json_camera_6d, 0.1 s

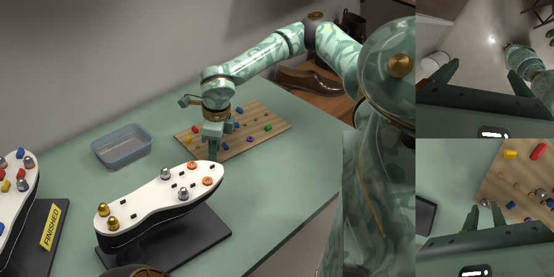R 16 34 1095, -2 76 65, 19 -64 75, 28. L 32 452 224, -2 75 66, 23 -63 74, 110. Base. Camera 787, 2 -75 -66
{"right": {"position": [0.016, 0.034, 1.095], "rotation": [-0.981, -0.142, 0.130, 0.191, -0.635, 0.748], "gripper": 0.028}, "left": {"position": [0.032, 0.452, 0.224], "rotation": [-0.972, -0.169, 0.164, 0.234, -0.634, 0.737], "gripper": 0.110}, "base": [0.000, 0.000, 0.000]}

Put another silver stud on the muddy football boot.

{"right": {"position": [0.014, 0.044, 1.103], "rotation": [-0.981, -0.142, 0.131, 0.192, -0.635, 0.748], "gripper": 0.028}, "left": {"position": [0.032, 0.452, 0.224], "rotation": [-0.972, -0.169, 0.164, 0.234, -0.634, 0.737], "gripper": 0.110}, "base": [0.000, 0.000, 0.000]}
